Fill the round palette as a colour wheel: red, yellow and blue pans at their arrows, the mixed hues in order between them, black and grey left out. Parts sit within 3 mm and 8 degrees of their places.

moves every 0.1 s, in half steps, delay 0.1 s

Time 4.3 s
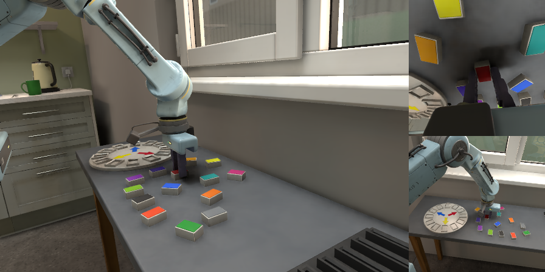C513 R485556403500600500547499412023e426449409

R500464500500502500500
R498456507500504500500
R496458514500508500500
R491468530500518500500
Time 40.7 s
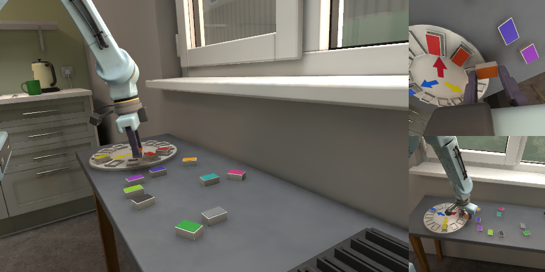C513 R456547424513599502515500401035e410425420

R476504523500488500500
R491504510
R497502503
hold
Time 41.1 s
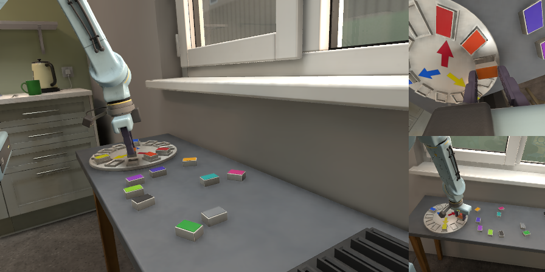C513 R453548428513599503520500402035e409425422

hold
R502500499500498500500
hold
hold
hold
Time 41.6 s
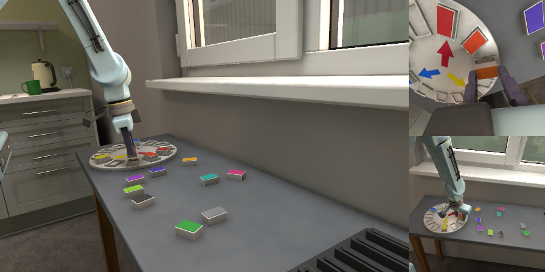C513 R453548428513599503521500402035e409425421

R499508498
R499516498
R499520498
R500518500
R500514500
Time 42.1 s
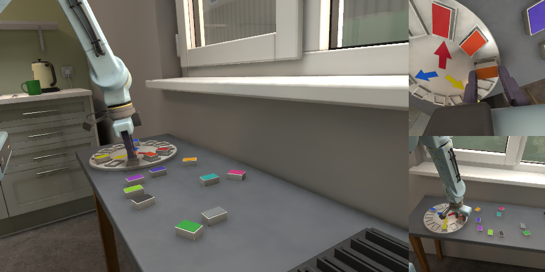C513 R453551427513599503521500402035e412428421

R500510500
R500506500
R500508500
hold
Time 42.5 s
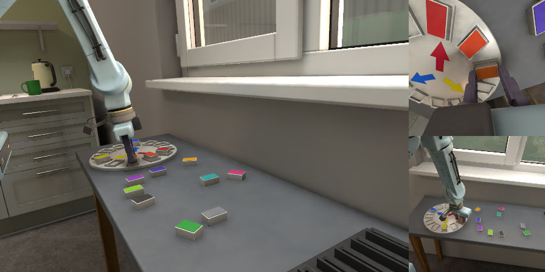C513 R453553427513599503521500402035e413429422

R500502500498500501500
hold
hold
R500500500500500500510
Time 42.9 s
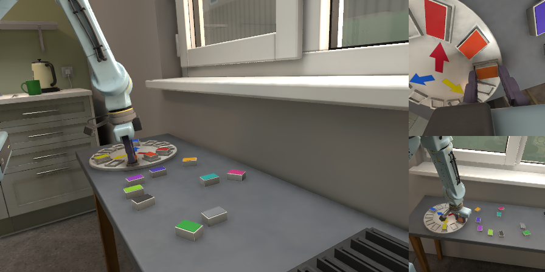C513 R453553427513599502521499402035e413429422

R500500500500500500507
hold
hold
R500498500
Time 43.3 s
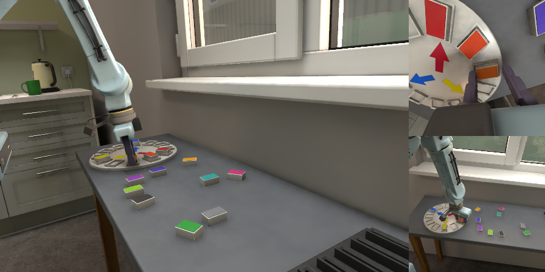C513 R453553428513599502521500402042e413429422

R499484503
R499470504
R505466502500502500500
R515472499499502498500
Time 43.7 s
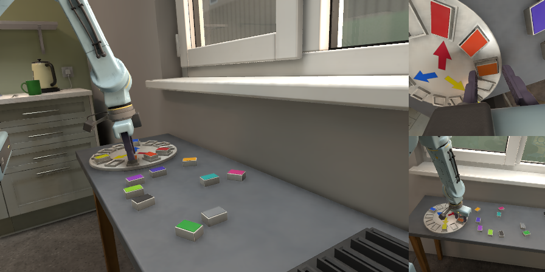C513 R453549428513599502521500402042e410425423

R537482498501506496500
R558494497502508495500
R582504493502512493500
R599506492501514491500
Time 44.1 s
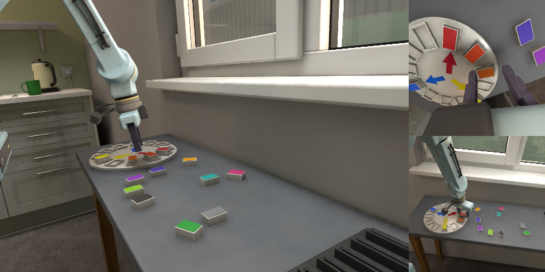C513 R462546427516599502516500401042e412428422

R603510492501516491500
R600514491501516489500
R582516493499514492500
R560516496500510494500
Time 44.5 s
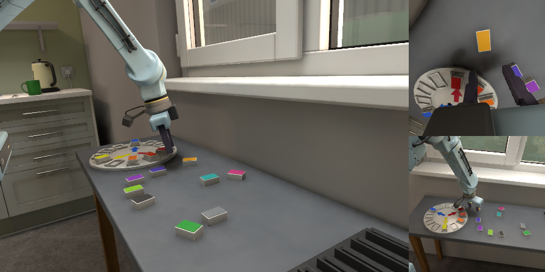C513 R484548425523597501505500400042e420438424

R537514496501506496500
R518510498
hold
hold
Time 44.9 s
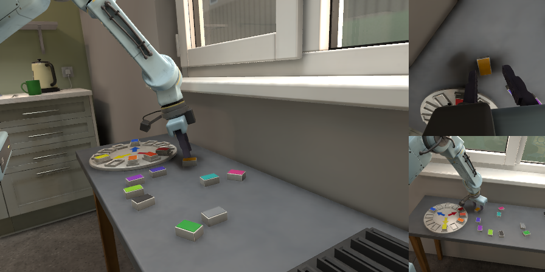C513 R491551425525597500501500400042e422442424

hold
R500500500
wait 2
R500508500500500500490
R500518500
R500522500
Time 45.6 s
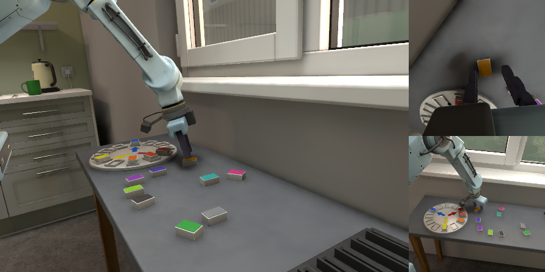C513 R491553425525597500501500400032e423443424

R499518498
R499514496
R501510496
hold
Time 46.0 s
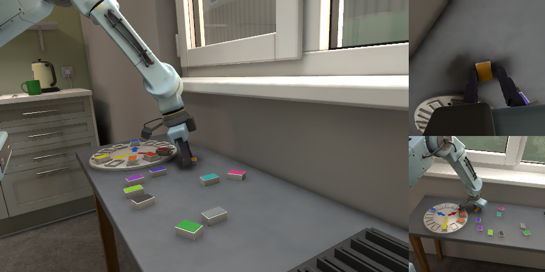C513 R491556424525597500501500400032e424445423

hold
hold
R500500500497500499489
hold
R501500502500500500500
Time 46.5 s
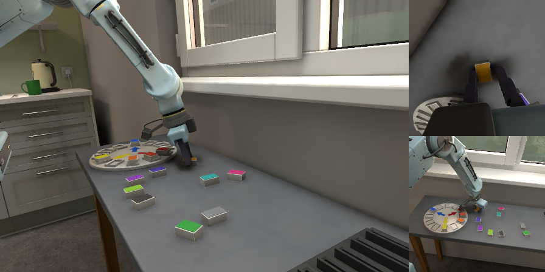C513 R491556424525597499501499400024e424445424

R500500500500502500496
R500490500
R500472500500500500500
R497460499500496500500
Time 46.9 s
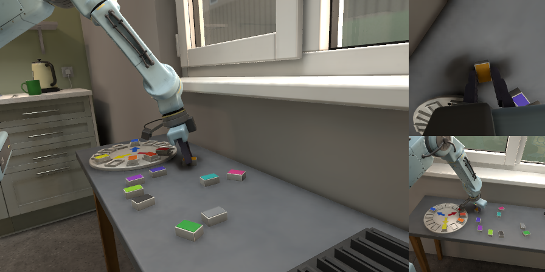C513 R491554424525597499500499400023e423444424

R492456501500494500500
R479460501500486500500
R466474501502476499500
R456486500503468501500
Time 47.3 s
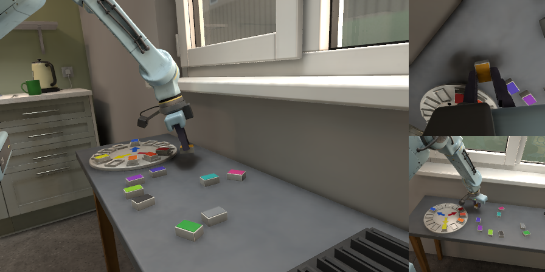C513 R488546424526597501508499400023e419436421

R449494500501466502500
R446498502500464500500
R446502502500462500500
R448500501500462500500
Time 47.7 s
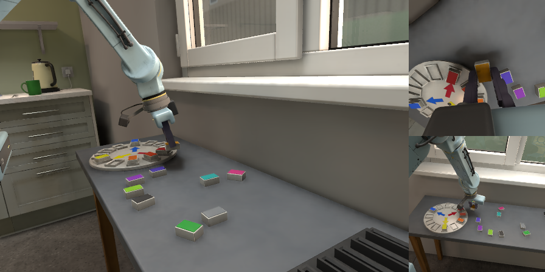C513 R477545425524597507534499406023e414431413

R446500502500462500500
R446500502502464499500
R445502500502464499500
R447500499500462500500
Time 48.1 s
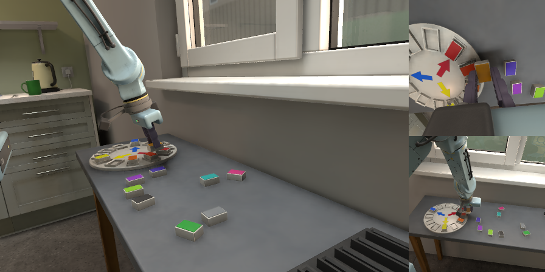C513 R465545425522597514558499419023e410428404

R445500500500462500500
R445500500501462502500
R445502500501464502500
R445506500500462500500
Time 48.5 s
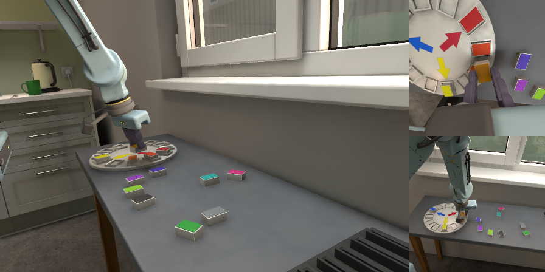C513 R453545425516597519579499439023e407426397

R443508501502462499500
R449508500502466499500
R458508500500472500500
R470508500500480500500
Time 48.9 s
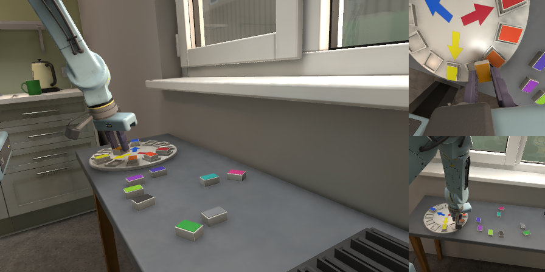C513 R442547425511597523592498461023e405425391

R484506501501488502500
R492504501
hold
hold
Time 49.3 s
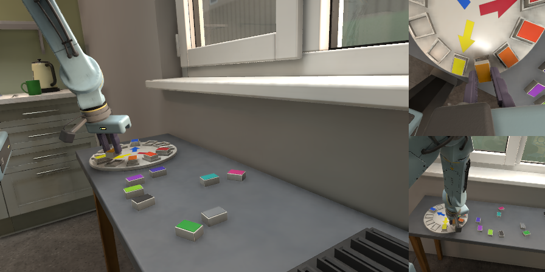C513 R439548425509597524595499469023e405426390

hold
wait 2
R501510497497500499500
R501518497496498499500
R500520500
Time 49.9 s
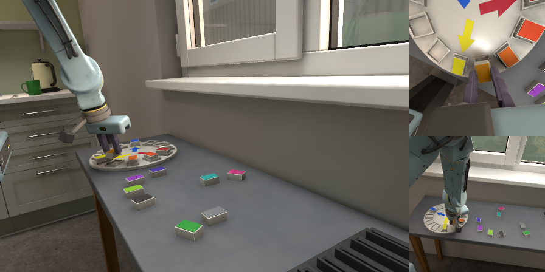C513 R439549425509597523595499469023e406427392

R500518500
R500514500
R500510500
R500506500
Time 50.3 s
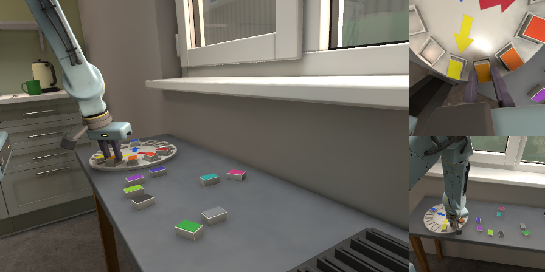C513 R439553425509597522595498470023e409429393

R500508500
hold
hold
R500502500500500500510
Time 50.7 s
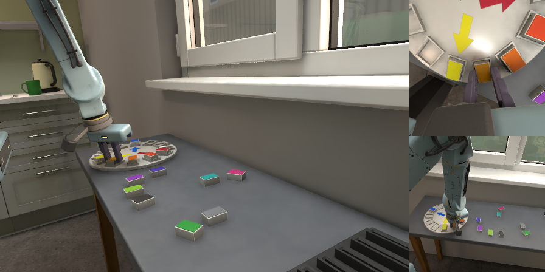C513 R439553425509597522595498469023e409429393

R500502500500500500509
hold
hold
R500490500
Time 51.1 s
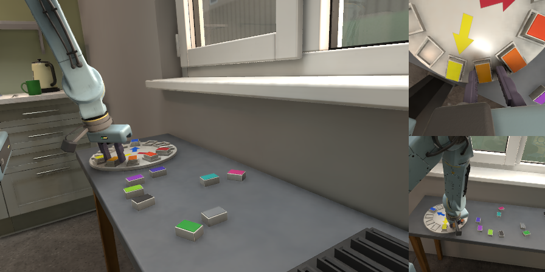C513 R439554425509597523595498469032e409429393

R496476501
R497466497500502500500
R503468490498506501500
R515476476496514501500
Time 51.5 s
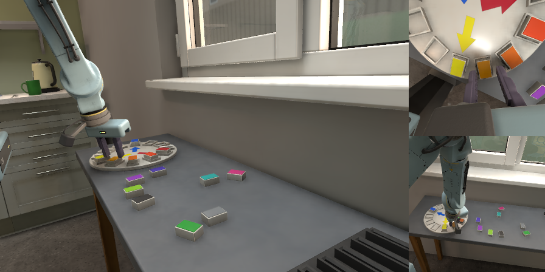C513 R438548424509597522595498468032e405425392

R526488459493522504500
R534496444491528505500
R536500439491532505500
R539502436491536505500
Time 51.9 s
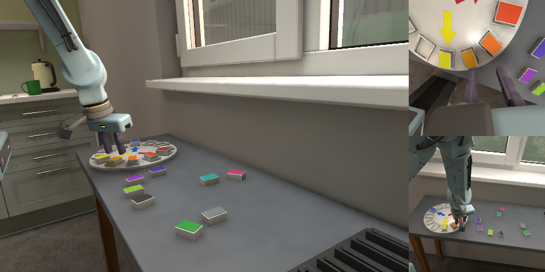C513 R444546415510598515588499452032e404424391

R539502436489534506500
R539502436490534508500
R539504436492536507500e514518491
R537510435492536509500
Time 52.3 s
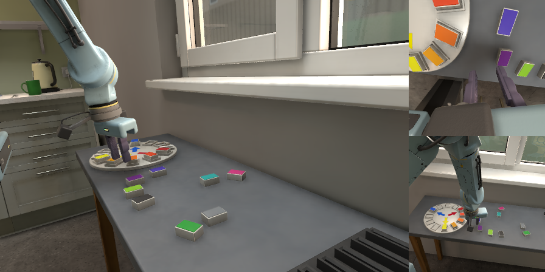C513 R452546401508599507572499431032e406427391

R537514435492534509500
R535516442492530509500
R530518452494526506500
R522516465496520506500
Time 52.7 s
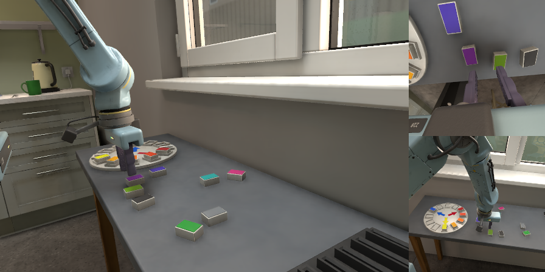C513 R460549387502600500554499416032e411434389

R511512482499512503500
R504506492
R501502497
hold
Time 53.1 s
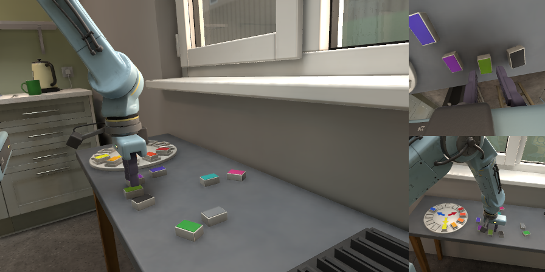C513 R462552384500600499547499412032e413436388

hold
R500500500
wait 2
R500508500
R499516498
R499522498
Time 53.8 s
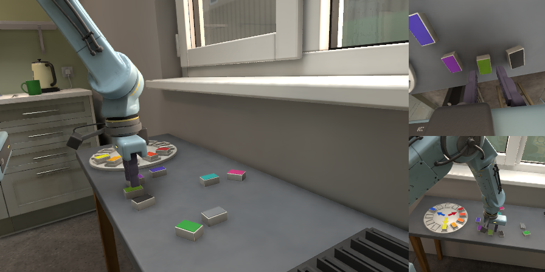C513 R462553383500600499547499412032e414437388

R501520497
R502514499
R501508497
hold
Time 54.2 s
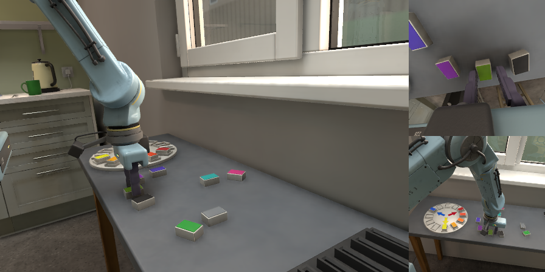C513 R462556383500600499547499412032e415439388

hold
hold
R500500500498500501489
hold
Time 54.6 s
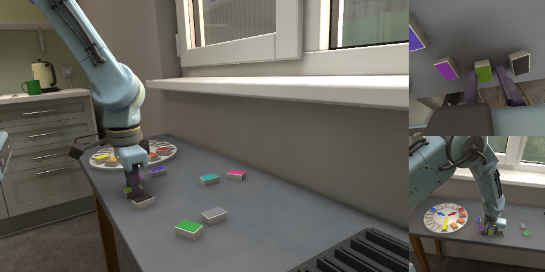C513 R462557383500600499547499412032e415439388

R501500502500500500500
R500500500
R500498500500500500496
R500482500
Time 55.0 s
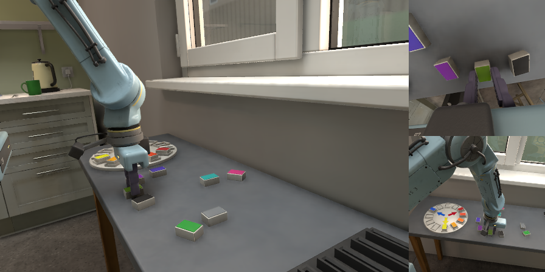C513 R463556383500600499547499412023e415439388

R498464501
R492456509500502500500
R487458524500504500500
R471468550500506500500
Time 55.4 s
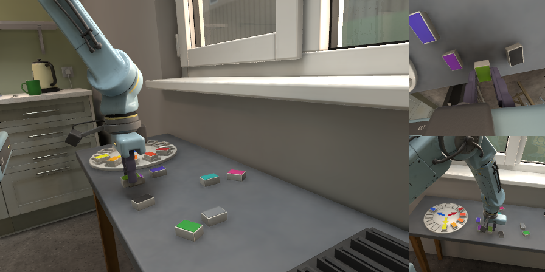C513 R461548385500600499546499411023e411433390

R455480573500508500500
R446490588500512500500
R443498593500512500500
R440500597500512500500
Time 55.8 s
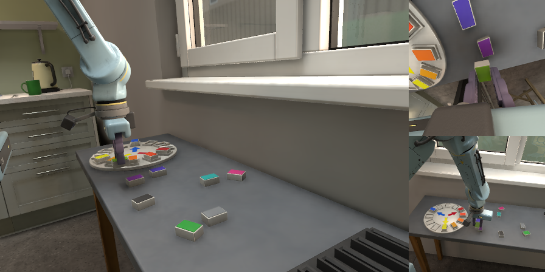C513 R450545403501600499538499408023e408425403

R440500597501512502500
R439502595501512502500
R440504597500512500500
R442506596500512500500
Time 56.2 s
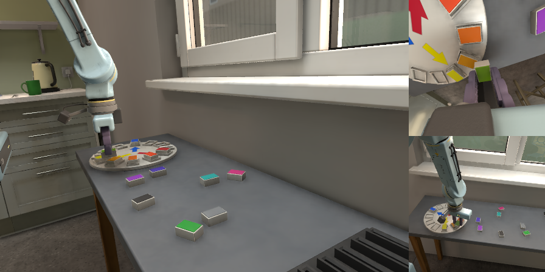C513 R437546424501600499530499405023e405420420

R443506593500512500500
R448508583500512500500
R459508565500508500500
R478508539500504500500
